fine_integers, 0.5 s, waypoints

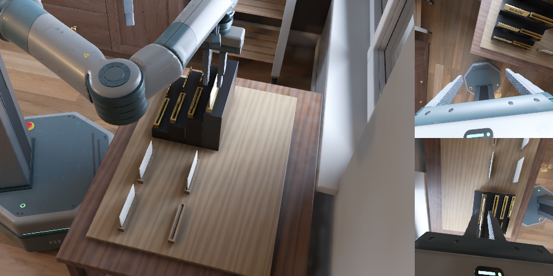R 571 -352 226, 0 0 -100, -91 41 0, 24. L 375 -65 275, 0 0 -100, 0 -100 0, 128. Camera 342 -1225 1047, 16 63 -76, 98 -19 5
57091,-35196,22573,-16986,26403,13,2387,37533,-6506,27534,-31401,-18,28,12800

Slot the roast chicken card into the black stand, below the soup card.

47102,-38849,20990,-17003,26418,30,2387,37480,-6523,27546,-31409,-19,6,12800
